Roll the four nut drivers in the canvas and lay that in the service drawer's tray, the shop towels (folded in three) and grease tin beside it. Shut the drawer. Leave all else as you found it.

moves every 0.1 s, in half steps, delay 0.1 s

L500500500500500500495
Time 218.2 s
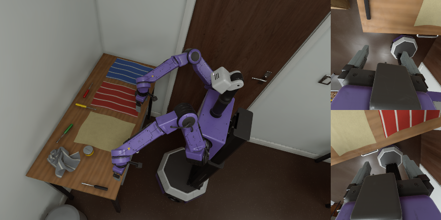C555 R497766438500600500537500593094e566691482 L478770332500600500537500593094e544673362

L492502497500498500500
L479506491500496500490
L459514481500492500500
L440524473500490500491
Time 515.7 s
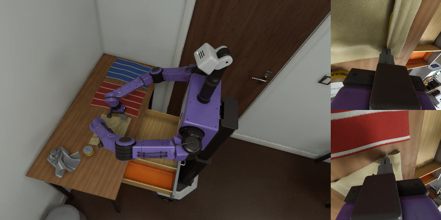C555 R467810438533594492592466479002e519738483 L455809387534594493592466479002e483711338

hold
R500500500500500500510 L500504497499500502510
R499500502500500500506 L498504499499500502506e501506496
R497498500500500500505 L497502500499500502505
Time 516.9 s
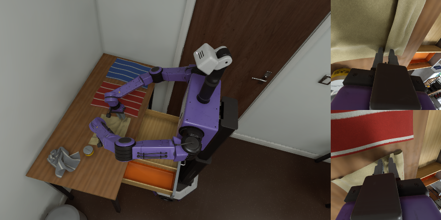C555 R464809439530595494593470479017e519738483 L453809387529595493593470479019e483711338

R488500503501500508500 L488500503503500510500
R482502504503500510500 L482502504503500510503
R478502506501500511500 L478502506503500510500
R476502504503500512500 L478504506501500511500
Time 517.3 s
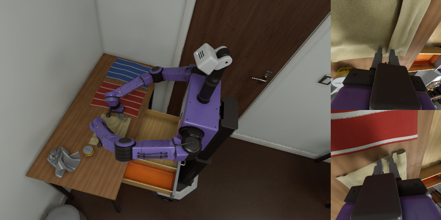C555 R462809439525597495594475479020e519738484 L450809388524597495595475479022e483710337

R478500506503500512500 L478502506503500512500
R479500504503500512504 L478500506503500512500
R479496501503500512500 L480496502503500512500
R480492497503500512504 L482494501503500512506
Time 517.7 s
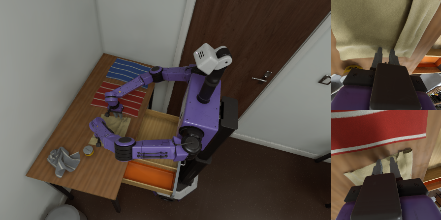C555 R458810440517598497596482479024e519737484 L446810389517598496596483478022e482710337

R481488492502500514500 L481490498503500515500
R480486490502500514504 L480486497503500515508
R477484490503500515500 L481482495503500515500
R479484488505500514505 L482484496503500512505
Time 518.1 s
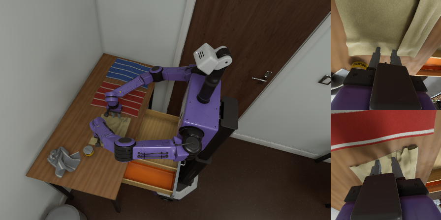C555 R454808439509600498597491478032e519737484 L443808389508600498597492478032e483707336

R477484490503500512500 L480484497503498512500
R479486491503498512506 L478486498503498512507e501490488
R478486493503498512500 L478486498503498512500e503490487
R479486491503498512503 L480486500501498511500e503496487
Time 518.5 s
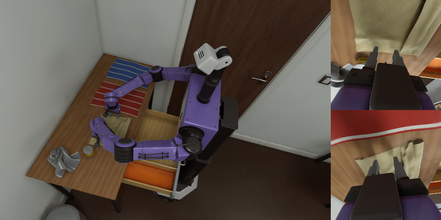C555 R450805437501600500598499479043e518736484 L439805388500600500598500479044e483704334

R482488494501498508500 L486488499501498508500e501496493
R488492496501498506500 L488492499501500506500e501496496
R494496498 Le500496500
L497500500502500501503
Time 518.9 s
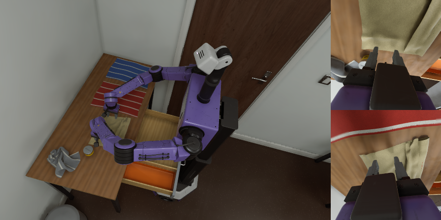C555 R447803436496600501598504480046e517735483 L436803388495600501598505479044e483703332

hold
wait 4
L501498498
Re500510503 Le500500500
hold
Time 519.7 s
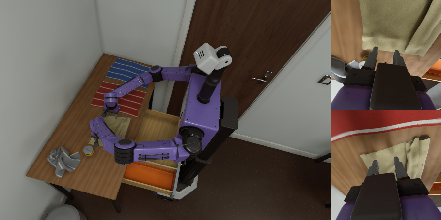C555 R447803436495600501598505480046e517735483 L436803388495600501598505480047e483703332

Re499516507 Le502508497
R500496500e498514509 Le502512494
Re497520510 Le503516492
Re497520510 Le505516491
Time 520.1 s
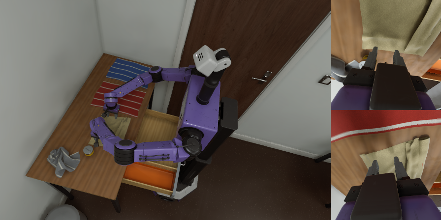C555 R447803436495600501598505480046e517737484 L436803388495600501598506480047e484704331

Re495522509 L500498500e505520491
Re495524509 Le506522489
Re495524509 Le506524489
Re495526509 Le507524491
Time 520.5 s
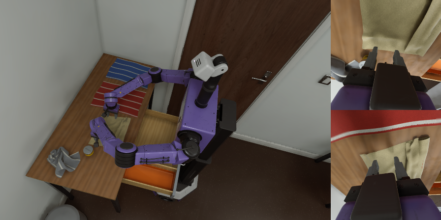C555 R447803436495600501598505480046e516741485 L436803388495600501598506480047e484707329

Re497524508 Le506526492
Re495524506 Le506526492
Re495522506 Le506524492
R500502500e496522505 L500500500e507522495
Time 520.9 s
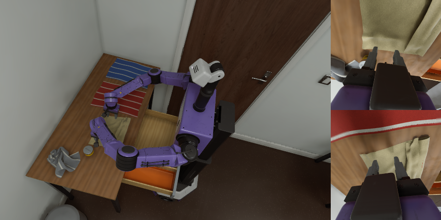C555 R447803436495600501598505480046e516746487 L436803388495600501598506479047e486712327

Re498518503 Le505520497
Re498516503 Le505518497
hold
Re499510502 Le501512498
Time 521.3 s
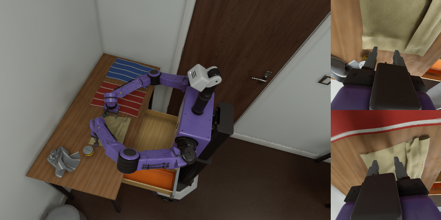C555 R447803436495600501598505480046e515749488 L436803388495600501598506480047e487716326

L500502500
hold
hold
hold
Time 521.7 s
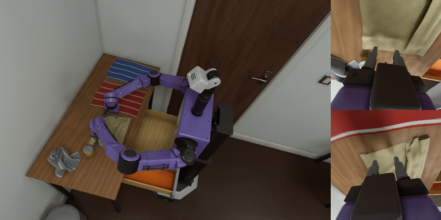C555 R447803436495600501598505480046e515751488 L436803388495600501598505480047e487717326

R512502491
R526500480500502497500
R542500469498502496500
R550498463498502493500
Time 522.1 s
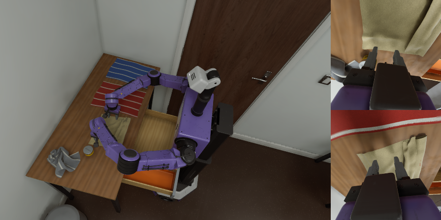C555 R449803434496600501598504479046e515751488 L436803388495600501598505480047e487717326

R550498463
R547500466499502494500
R542504469
R537508473
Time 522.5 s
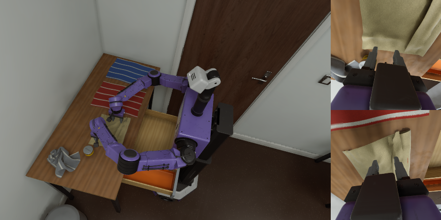C555 R458803427499600500598501478046e515752489 L436803388495600501598505480047e487717326

R533512477
R529516479
R522516484
R516514490
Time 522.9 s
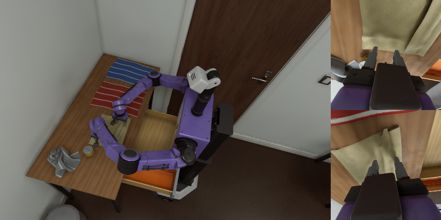C555 R464805423500600500598500478046e516753489 L436803388495600501598505480047e487717326

hold
R504504498
hold
hold
R500502500
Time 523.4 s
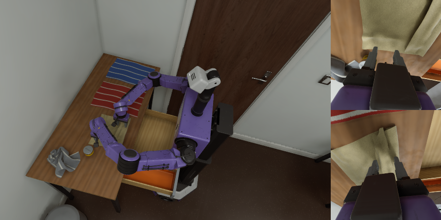C555 R465806422500600500598500478046e516755489 L436803388495600501598505480047e487717326

hold
R500504500
R500506500
R500506500
R500506500
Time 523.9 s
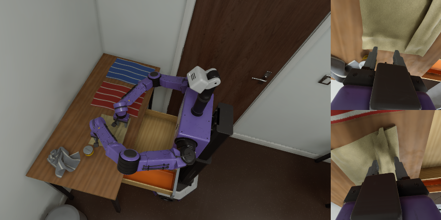C555 R465807422500600500598500478046e516755489 L436803388495600501598505480047e487717326

R500506500
R500508500
R500508500
hold
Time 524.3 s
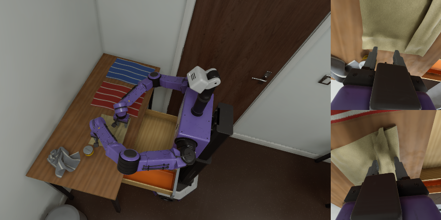C555 R465808422500600500598500478046e516756489 L436803388495600501598505480047e487717326

R500500500
hold
hold
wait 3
R500500503
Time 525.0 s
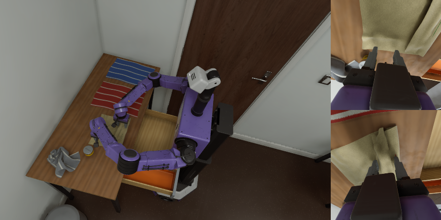C555 R465808422500600500598500478046e516756488 L436803388495600501598505480047e487717326

R498500503
R493498505498500499500
R491496505
R485492506
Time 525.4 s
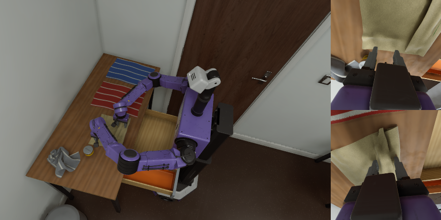C555 R465808422500600500598500478046e516756489 L436803388495600501598505480047e487717326

R483490505
R482486504
R482486504
R482486504
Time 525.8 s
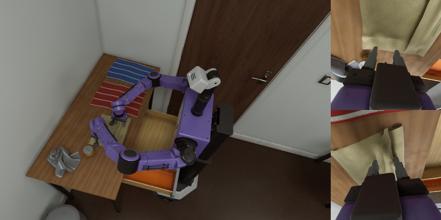C555 R462806423501600500598499478046e516754488 L436803388495600501598505480047e487717326

R481488505
R478488506
R478490506
R478494506
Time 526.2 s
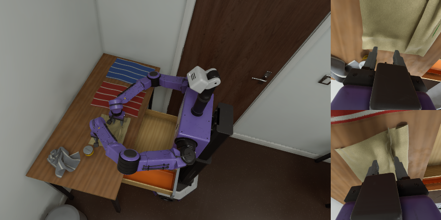C555 R458804424501600500598499478046e515752486 L436803388495600501598505480047e487717326

R478498506
R476502504
R476506504
R478508506
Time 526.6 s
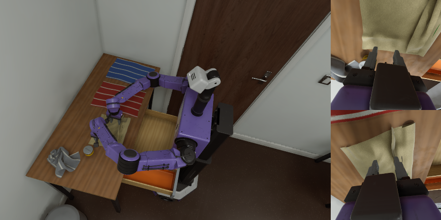C555 R454804425501600500598499478046e514751484 L436803388495600501598505480047e487717326

R481510505
R481512505
R482516504
R482516504
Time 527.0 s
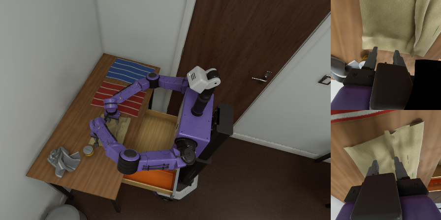C555 R450806426501600500598499478046e513751482 L436803388495600501598505480047e487717326

R483516502
R482514504
R481514505
R481510505
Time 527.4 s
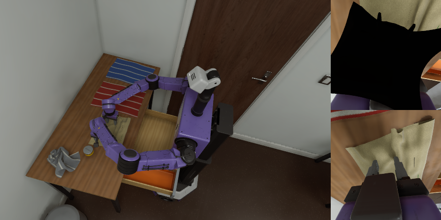C555 R447809427501600500598499478046e512752479 L436803388495600501598505480047e487717326

R481506505
R479500504
R480494502
R485488503
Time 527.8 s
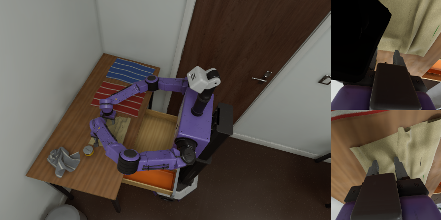C555 R443810428501600500598499478046e512752476 L436803388495600501598505480047e487717326

R488486503
R490488503
R493492502
hold
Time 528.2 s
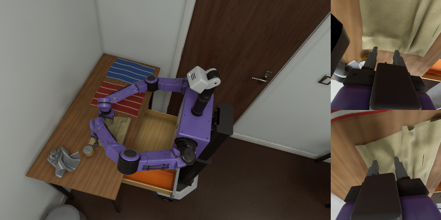C555 R441808428501600500598499478046e511750474 L436803388495600501598505480047e487717326

hold
hold
R495500509 L490502503
R491500518499498502500 L481504505500502497500
R485500529499496502500 L469508507
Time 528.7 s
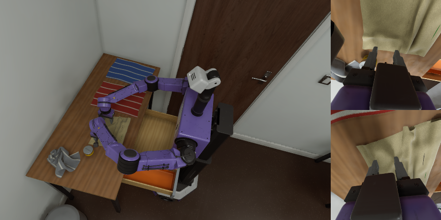C555 R440807429500600500598500478046e511750474 L435804388495600501598505479047e487717326

R481500534500494500500 L461510508498502496500
R481500534502494501500 L462514506
R484500530502494501500 L467514507500502497500
R485502526 L475516503
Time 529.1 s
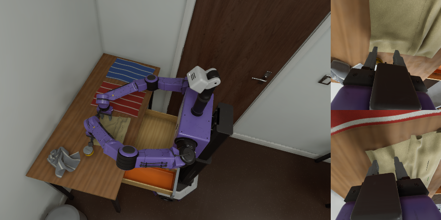C555 R437808435500600500598500482046e511749475 L429806389498600500598502478047e485721332

R487506520500496500500 L480516502500500497500
R489512514 L485518503
R491516511 L488520503
R494518511500498500500 L492518501498500499500
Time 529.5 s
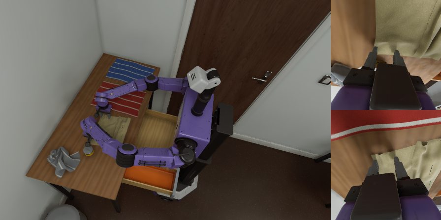C555 R434809438500600500599500484046e511749474 L425809390499600500598501478047e484725336

R496514505 L496516502
R498510503
R500504500 L500504500
hold
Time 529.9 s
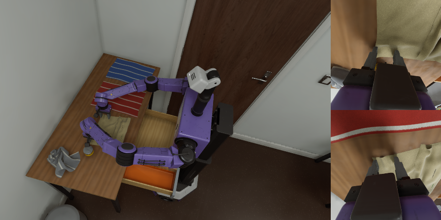C555 R434811439500600500599500485046e511750473 L424811390500600500598500478047e483727338

hold
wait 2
R500502500 L500502500
R500504500 L500504500
R500506500 L500506500
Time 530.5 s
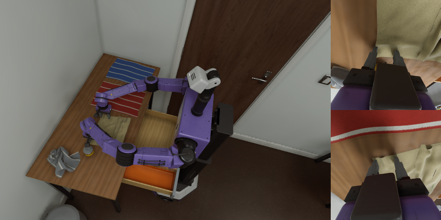C555 R434812439500600500599500485046e511750473 L424812390500600500598500478047e483727338

R500506500 L502508501
R500506500 L502508501
R500506500500500500496 L502508501500500500495
R503508500 L503508500
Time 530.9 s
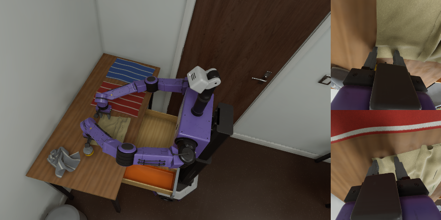C555 R434812439500600500599500485044e511751473 L424812390500600500598500478045e483728338

R503508500500500500496 L503508500501500498496
R506506499 L504508498
R504506501500500500496 L504508498500500500497
R506506499 L507508498500500500500
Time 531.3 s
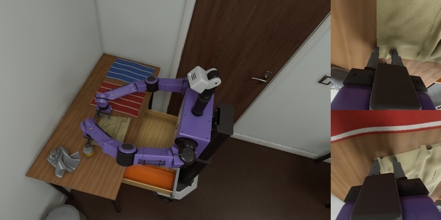C555 R435812439500600500599500485034e511751473 L425812390500600500598500478035e483728338

R504508501500500500496 L507508498500500500496
R506508499 L507508498
R504506501500500500497 L504508498500500500496
R506506499 L505508497
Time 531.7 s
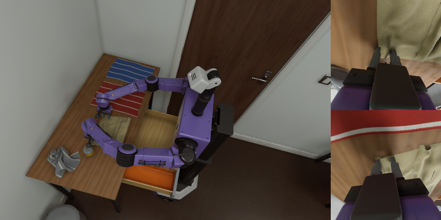C555 R436812439499600500599501485026e511751475 L426812390499600500598501478026e483727337

R503508500500500500496 L504508498498500499496
R506508499 L507508498
R504508501500500500496 L506508499501500498496
R506506499 L507508498
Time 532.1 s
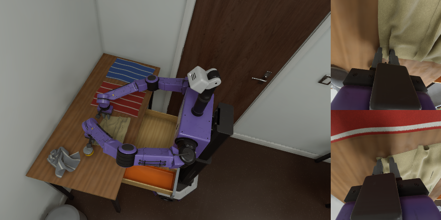C555 R437812439499600500599501485018e511751476 L427812390500600500598500478018e483727336

R504508501500500500496 L505508497500500500496
R506508499 L505508497
R506506499498500499493 L505508497498500499493
R507506501500500497493 L508508496500500497493
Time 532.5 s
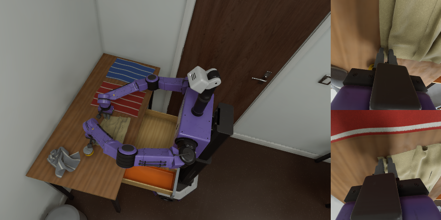C555 R438812438499600500599501485004e512751477 L428812389499600500598501478005e484726335

R507508501501502498495 L510508497501500498495
R507508501 L510508497
R507506501500500500500
L504508498498500499500
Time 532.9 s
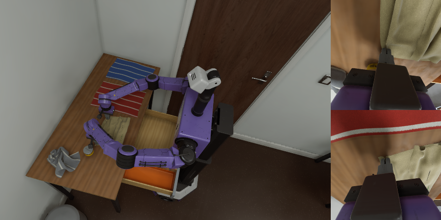C555 R439812438499600500599501484002e512752479 L429812389499600501598501478002e484725334

R502508501
hold
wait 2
R500504500 L501506498
R502502501501502498500 L501502498
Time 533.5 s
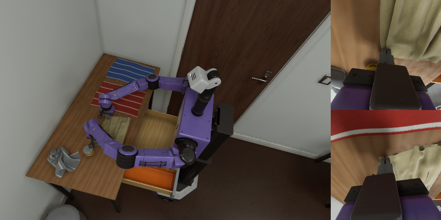C555 R439812438499600500599501485002e512752479 L429812389499600500598501478002e484725334

R502494501501506498500 L502494497
R504484501 L502484497
R504474501500506500500 L504474498
R507468501 L506468499
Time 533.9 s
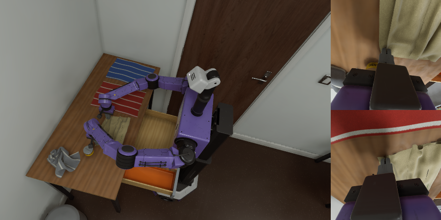C555 R439811438500600500598500482002e512751480 L430811389500600500598500478002e484724334

R509466502 L507466501
R509466502500500503500 L509468502500500503500
R509468502 L509468502
R510468500502500504500 L512468501502500504500
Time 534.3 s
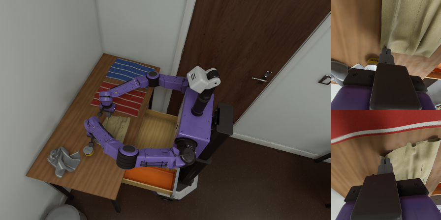C555 R441805439499600500598501481002e513748483 L431805389499600500597501478002e485720332

R513468500502500504500 L513468500502500504500
R513470500 L514470498
R514470501500500503500 L514470498500500503500
R516472500500500503500 L516470500500500503500e509484482
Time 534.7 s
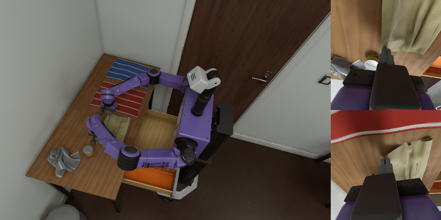C555 R443799439496600501598504481002e513746486 L433799389497600501597504478002e487716329

R518472499501500506500 L517472498499500504500
R518472499 L518472499501500506500
R521470499502500504500 L520472498
R521472499500500503500 L521472499502500504500
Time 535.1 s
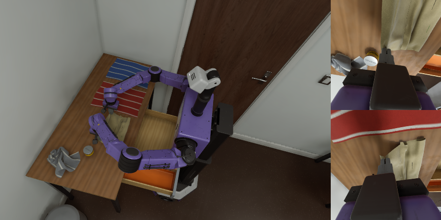C555 R446794438493600501598507481002e515744490 L436794389494600501597507478002e489712326

R521474499500500503500 L521474499500500503500
R521476499500500503500 L521474499500500503500
R522474497502500504500 L521476499500500503500
R522474497502500504500 L522476497502500504500
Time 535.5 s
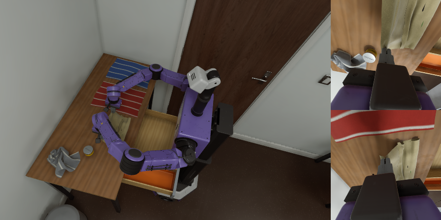C555 R450789438491600502598509482002e516742494 L440789388491600502597509478002e491708323

R524476498502500504500 L522476497501500506500
R524478498500500503500 L525476497
R521480499500500503500 L522478497500500503500
R520482498500500503500 L520482498500500503500
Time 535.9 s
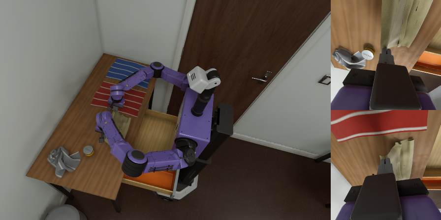C555 R454785438488599503598512482002e518740497 L444785388489599503597512478002e494705320

R514486498e504502508 L514488498e507492495
R508490499 L508492499e503498492
R504496501
L502498501
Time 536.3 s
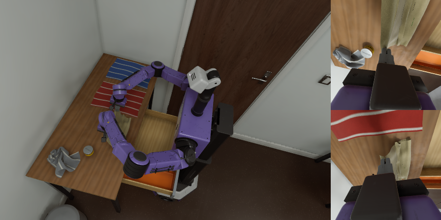C555 R457782437487599503597513482002e518739498 L447782388487599503597513478002e496703318

hold
hold
R501500498
hold
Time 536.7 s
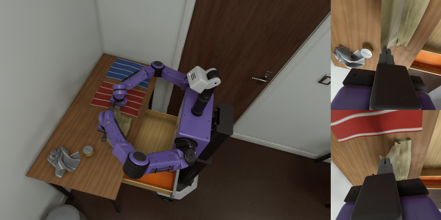C555 R457782438487599503597513482002e518739498 L447782388488599503597513478002e496703318

hold
hold
hold
R500500500500500503500
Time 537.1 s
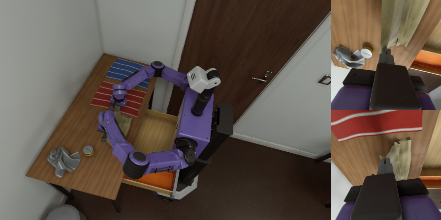C555 R457783437487599503597513482002e518739498 L447782388488599503597513478002e496703318

hold
hold
hold
hold
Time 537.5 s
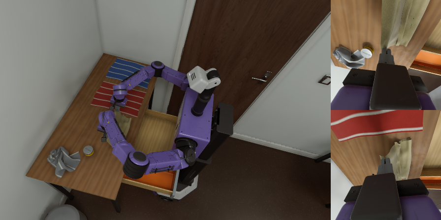C555 R457783437486599503597514482002e519739499 L447782388488599503597513478002e496703318

hold
hold
hold
hold
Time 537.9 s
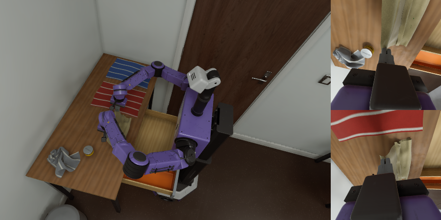C555 R457783437486599503597514482002e519740499 L447782388488599503597513478002e496703318

hold
hold
hold
hold
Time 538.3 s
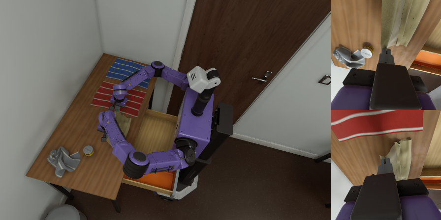C555 R457783437486599503597514482002e519740499 L447782388488599503597513478002e496703318

hold
hold
hold
hold
